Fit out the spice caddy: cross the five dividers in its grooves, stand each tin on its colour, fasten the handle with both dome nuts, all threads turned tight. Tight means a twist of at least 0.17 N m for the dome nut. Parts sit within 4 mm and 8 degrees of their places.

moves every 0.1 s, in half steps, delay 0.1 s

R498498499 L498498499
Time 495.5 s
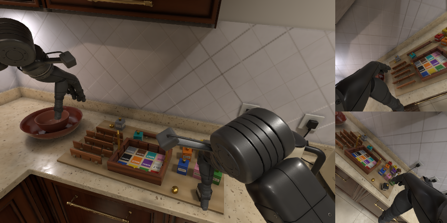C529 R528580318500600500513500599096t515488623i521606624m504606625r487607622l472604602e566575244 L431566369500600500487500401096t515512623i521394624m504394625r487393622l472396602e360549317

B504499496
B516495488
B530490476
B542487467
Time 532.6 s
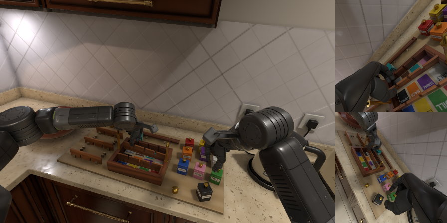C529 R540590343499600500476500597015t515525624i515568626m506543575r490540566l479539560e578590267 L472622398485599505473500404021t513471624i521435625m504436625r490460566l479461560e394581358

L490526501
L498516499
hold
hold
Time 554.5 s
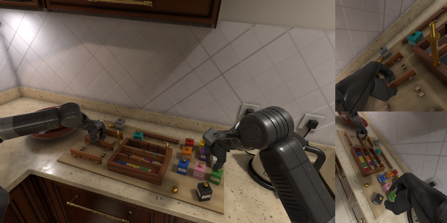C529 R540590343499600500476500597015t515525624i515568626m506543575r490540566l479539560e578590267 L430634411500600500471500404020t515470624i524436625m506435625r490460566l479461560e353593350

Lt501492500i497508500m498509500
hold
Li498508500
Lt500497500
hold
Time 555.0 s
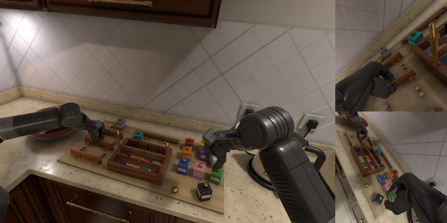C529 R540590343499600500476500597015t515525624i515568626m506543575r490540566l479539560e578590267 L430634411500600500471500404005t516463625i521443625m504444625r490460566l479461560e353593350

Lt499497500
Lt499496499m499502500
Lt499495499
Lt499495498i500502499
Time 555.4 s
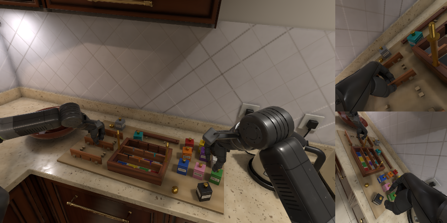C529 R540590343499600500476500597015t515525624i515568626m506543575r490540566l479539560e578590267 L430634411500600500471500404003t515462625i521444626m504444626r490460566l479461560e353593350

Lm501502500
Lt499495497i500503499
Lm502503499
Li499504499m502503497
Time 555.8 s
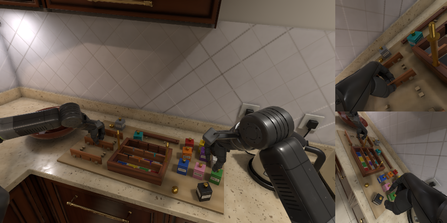C529 R540590343499600500476500597015t515525624i515568626m506543575r490540566l479539560e578590267 L430634411500600500471500404003t515462624i521444625m504444626r490460566l479461560e353593350

L499486498
L498464499
L506434500500504500500
L518410506500512500500
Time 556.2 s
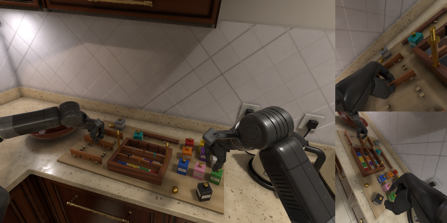C529 R540590343499600500476500597015t515525624i515568626m506543575r490540566l479539560e578590267 L430630411500600500471500404003t514462623i520445625m506445624r490460566l479461560e353590350

L537412513500522500500
L554436523502532499500
L567462526502538499500e555484521
L569478525501540498500e556488518
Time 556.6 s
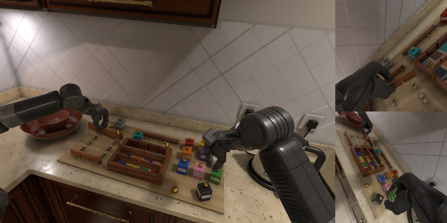C529 R540590343499600500476500597015t515525624i515568626m506543575r490540566l479539560e578590267 L438615414500600500455500411003t514462623i520445625m506445624r490460566l479461560e363585354

L565486520501540498500e556496516
L562488515503540497500
L558496508502540499500
L555492504501540498500
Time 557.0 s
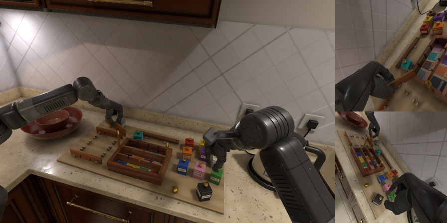C529 R540591343499600500476500597015t515525624i515568626m506543575r490540566l479539560e578590267 L452613419501600501431501427003t514462623i520445625m506445624r490460566l479461560e374585357

L553492496501540498500
L551494489503540497500
L549494481501542498500
L545494476501540498500
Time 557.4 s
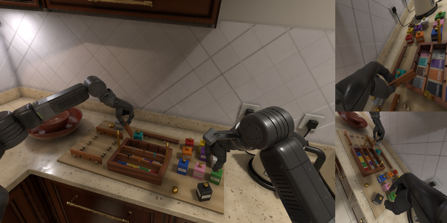C529 R541590343499600500476500597015t515525624i515568626m506543575r490540566l479539560e578590267 L463612418502600501414503449003t514462623i520445625m506445624r490460566l479461560e385586359

L542494470501540498500
L540494463501540498500
L536496455499540498500
L534496450499540498500
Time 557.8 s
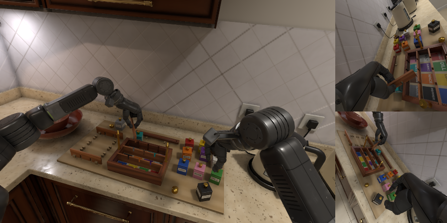C529 R541590343499600500476500597015t515525624i515568626m506543575r490540566l479539560e578590267 L473611412504600501403504476003t514462623i520445625m506445624r490460566l479461560e392587359

L531496444501540498500
L531498436501542498500
L528498433499540498500e519504501
L527500431499540498500e519502501
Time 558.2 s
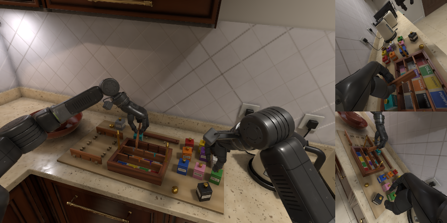C529 R541590343499600500476500597015t515525624i515568626m506543575r490540566l479539560e578590267 L480611398505600500400505508002t514462623i520445625m506445624r490460566l479461560e396589359

L521510439500536500500
L515526455499526498500
L507534473498514499500
L501528487
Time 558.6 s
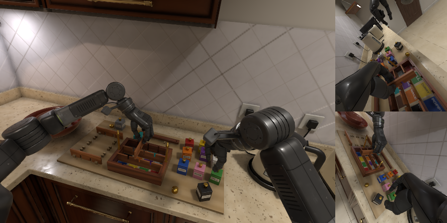C529 R541590343499600500476500597015t515525624i515568626m506543575r490540566l479539560e578590267 L484615389506600499404506526002t514462623i520445625m506445624r490460566l479461560e398592359

L498514494500502500500
L498506499
hold
hold
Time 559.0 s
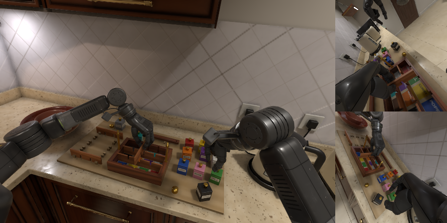C529 R541590343499600500476500597015t515525624i515568626m506543575r490540566l479539560e578590267 L484618389506600498404506528002t514462623i520445625m506445624r490460566l479461560e398594359

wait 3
L496496499
L493496498
hold
hold
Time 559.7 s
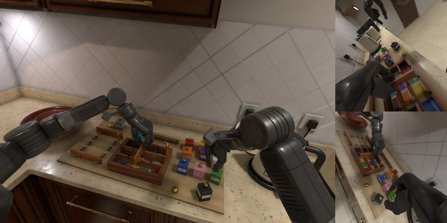C529 R541590343499600500476500597015t515525624i515568626m506543575r490540566l479539560e578590267 L484618389506600498404506528002t514462623i520445625m506445624r490460566l479461560e397594359

L498498499
hold
L495502497
L491512496504498499500
L488516495506496500500
L491514498
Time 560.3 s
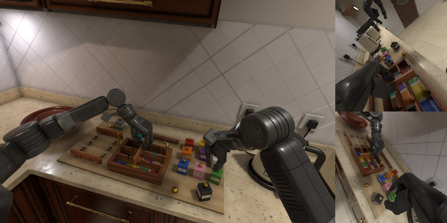C529 R541590343499600500476500597015t515525624i515568626m506543575r490540566l479539560e578590267 L483620388506600500404506527002t514462623i520445625m506445624r490460566l479461560e395595359

L499510498502500499500
L506508498
L505506495
L500504492
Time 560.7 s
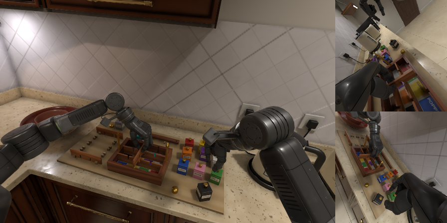C529 R541590343499600500476500597015t515525624i515568626m506543575r490540566l479539560e578590267 L484622388506600501404505526003t514462623i520445625m506445624r490460566l479461560e395596359

L496504491496500501500
L495504497490500503500
L494506502488500503500
L493504504492500502500
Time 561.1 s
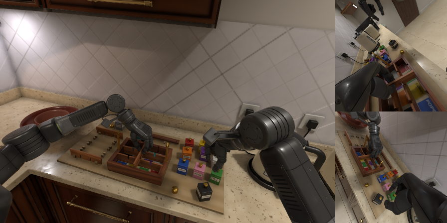C529 R541590343499600500476500597015t515525624i515568626m506543575r490540566l479539560e578590267 L483624388504600497404505526002t514462623i520445625m506445624r490460566l479461560e396597359

L493502504494500502500
L497502503
L501502502498500501500
L501500502
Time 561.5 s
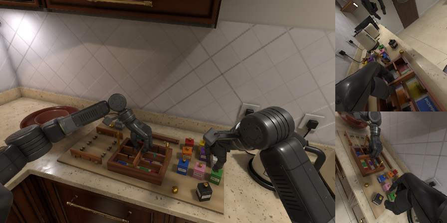C529 R541590343499600500476500597015t515525624i515568626m506543575r490540566l479539560e578590267 L483625388504600494404505526003t513462623i520445625m506445624r490460566l479461560e397598359

hold
hold
hold
L498506501496500501500
L499514502492500502500
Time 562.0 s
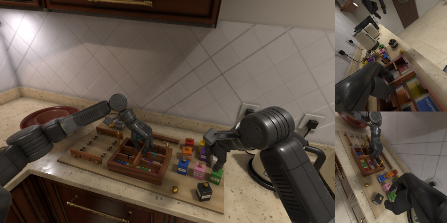C529 R541590343499600500476500597015t515525624i515568626m506543575r490540566l479539560e578590267 L483625388503600493404505526003t514462623i520445625m506445624r490460566l479461560e398598359

L499516502
L498514501
L498516499
L498522499
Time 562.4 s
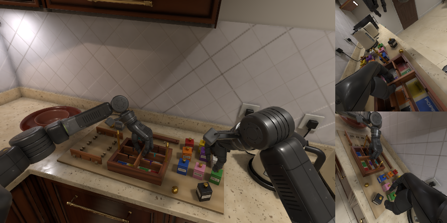C529 R541590343499600500476500597015t515525624i515568626m506543575r490540566l479539560e578590267 L484628389502599490404505526003t514462623i520445625m506445624r490460566l479461560e399599359

L498520499
L498516499
L498510499
hold
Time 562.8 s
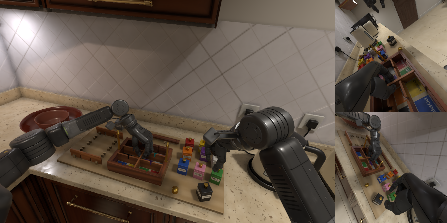C529 R541590343499600500476500597015t515525624i515568626m506543575r490540566l479539560e578590267 L484632389502599490404505526003t514462623i520445625m506445624r490460566l479461560e399602359

hold
Lt499507500i500492500m501493500
Lt498513499i499492500m501491499
Lt498517499i498492500m502491499
Lt499508500i500493500m500492500
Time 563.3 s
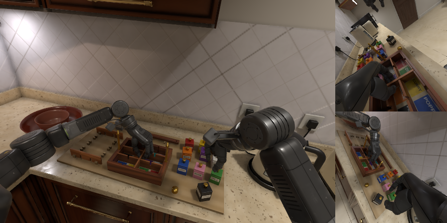C529 R541590343499600500476500597015t515525624i515568626m506543575r490540566l479539560e578590267 L484633389502599490404505526017t513470623i520439625m507438624r490460566l479461560e399602359

Lt500499501i501497500m498497501
Lt501494501m497500501
Li501501500m498502501
hold
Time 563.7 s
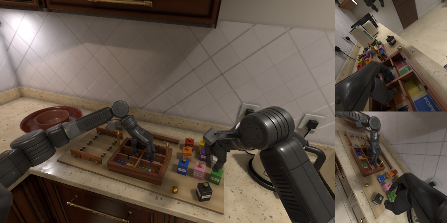C529 R541590343499600500476500597015t515525624i515568626m506543575r490540566l479539560e578590267 L484633389502599490404505526023t513472624i520434625m505434624r490460566l479461560e399602359

hold
hold
L496474499t502500500i503499500m502500500e502480501
L495448497t503494499i502503499m502503499r500500499l500500499e502466501
L490416494498494501500t502500500i502500500m501500500r500501500l500500499e494452502
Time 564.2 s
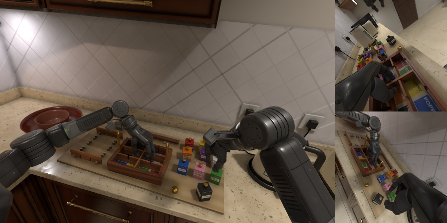C529 R541590343499600500476500597015t515525624i515568626m506543575r490540566l479539560e578590267 L484630389502599490404505526021t514471624i522435625m506435625r490460566l479461560e399598359

L480406489498488501500t501493499i500503499m500503499r500500499
L464410482498476501500t500503501i501499501m500499501r500500501l500500501
L450432476496466501500t500497500i500501500m500502500r500499500l501500500
L441462472494460502500t500504501i500499501m500499501r500500501l500500501
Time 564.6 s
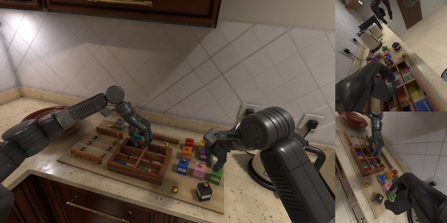C529 R541590343499600500476500597015t515525624i515568626m506543575r490540566l479539560e578590267 L479613387503599489401504514016t515467623i524437625m506436625r490460566l479461559e390591359

L439482473494460502500t500503501
L442496476494460502500
L443500480494460502500
L444504484494460500500
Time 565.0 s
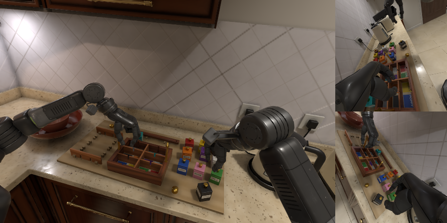C529 R540590343499600500476500597015t515525624i515568626m506543575r490540566l479539560e578590267 L468610382505599487401504486019t515470624i523436626m506436625r490460566l478461560e373591357

L443508486496460499500
L442510492496460499500e432496477
L441510495494460500500
L440510499494460500500
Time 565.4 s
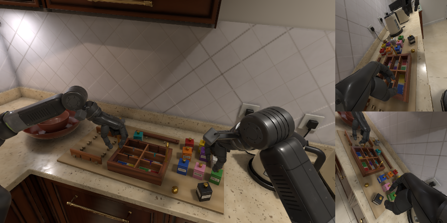C529 R540590343499600500476500597015t515525624i515568626m506543575r490540566l479539560e578590267 L456612380510598486409503458020t515471625i523436626m506436625r490460566l478461560e358591352

L443514503496460499500
L442516507496460499500
L442518509496460499500
L443518513496462499500
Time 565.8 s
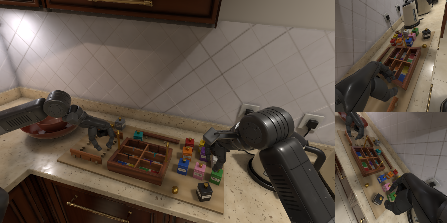C529 R540590343499600500476500597015t515525624i515568626m506543575r490540566l479539560e578590267 L445615380515598486425502434020t515471625i523436626m506436625r490460566l478461560e347592347

L442518515496460499500
L442520517495460497500
L443524519497460497500
L443526521497460497500
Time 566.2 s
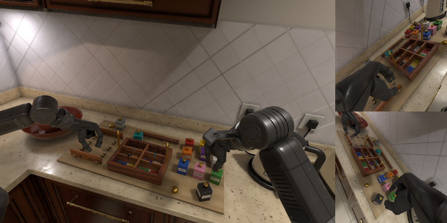C529 R540590343499600500476500597015t515525624i515568626m506543575r490540566l479539560e578590267 L434619384520597487446500416020t515471625i523436626m506436625r490460566l478461560e339594340

L444530523497462497500e468504471
L455544518498470499500e475506476
L468556512500478500500
L485556506500488500500
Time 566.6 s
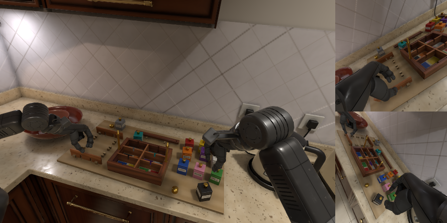C529 R540590343499600500476500597015t515525624i515568626m506543575r490540566l479539560e578590267 L424627388525596491468500405020t515471625i523436626m506436625r490460566l478461560e333596335

L494548502
L502524499
hold
L499498498
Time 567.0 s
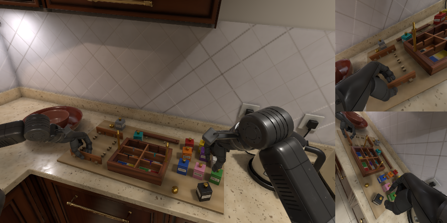C529 R540590343499600500476500597015t515525624i515568626m506543575r490540566l479539560e578590267 L423635389525596492471499404020t515471625i523436626m506436625r490460566l478461560e333598335

hold
hold
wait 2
L501498498
hold
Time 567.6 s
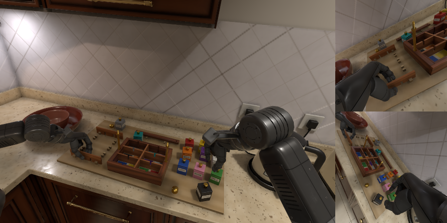C529 R540590343499600500476500597015t515525624i515568626m506543575r490540566l479539560e578590267 L423635389525596492471500404020t515471625i523436626m506436625r490460566l478461560e333598335

hold
hold
Lt501491500i498508500m498508500
hold
Lt500493500
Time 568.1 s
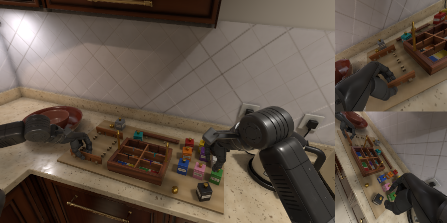C529 R540590343499600500476500597015t515525624i515568626m506543575r490540566l479539560e578590267 L423635389525596492471500404008t516465625i522441626m504442626r490460566l478461560e333598335

hold
hold
Lt499498499
L500498500t499496499
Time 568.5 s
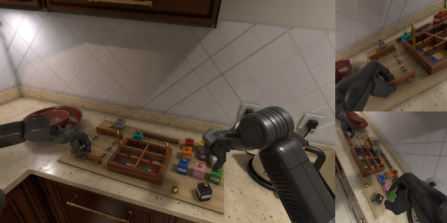C529 R540590343499600500476500597015t515525624i515568626m506543575r490540566l479539560e578590267 L423635389525596492471500404005t515463625i521443626m504444625r490460566l478461560e333598335

Li499501500m500501500
Lt500495498i499502499
Li499503498m500503499
L499498498t499496498i500504498
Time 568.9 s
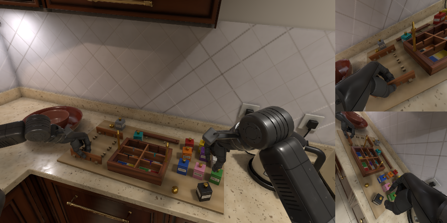C529 R540590343499600500476500597015t515525624i515568626m506543575r490540566l479539560e578590267 L423635389525596492471500404003t515462624i521443625m504444626r490460566l478461560e333598335

Li500505499m500504499
Lt499497499i500505499m500504498
L499484498i500505499
L499464498
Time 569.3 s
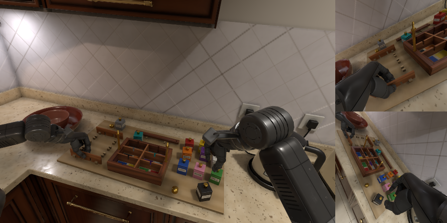C529 R540590343499600500476500597015t515525624i515568626m506543575r490540566l479539560e578590267 L423635389525596492471500404003t514463624i521446625m504445625r490460566l478461560e333598335

L501438498500502500500
L503420497500504500500
L512408499500512500500
L523404502500522500500e527468526
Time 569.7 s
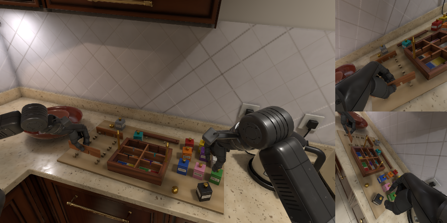C529 R540590343499600500476500597015t515525624i515568626m506543575r490540566l479539560e578590267 L424620389525596491468500405003t514463624i521446625m504446625r490460566l478461560e335594337

L536416503500532500500e535468530
L542432503502538499500
L544448503501540498500
L544464501501540498500
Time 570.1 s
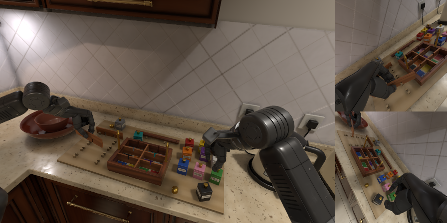C529 R540590343499600500476500597015t515525624i515568626m506543575r490540566l479539560e578590267 L432606390522596486445500416003t514463624i521446625m504446625r490460566l478461560e342589343

L544470501501540498500
L544474503502540499500
L544478503502538499500
L544480501501538498500
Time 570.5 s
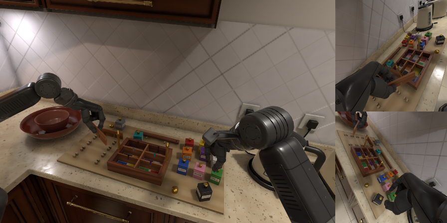C529 R540590343499600500476500597015t515525624i515568626m506543575r490540566l479539560e578590267 L441601391518596481424501435003t514463624i521446625m504446625r490460566l478461560e352588349

L544478501501540498500
L544478501501540498500
L544478501501540498500
L544480501501540498500
